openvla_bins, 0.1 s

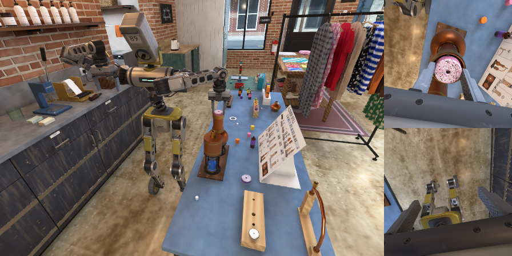R -450 -212 1002, 4 86 51, -97 -8 22, 110. L 148 -94 1034, 4 86 52, 98 8 -20, 49. Base. Camera 751, -4 -86 -51

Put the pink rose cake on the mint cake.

128 128 128 128 128 128 255 128 128 128 128 128 128 151 128 128 128
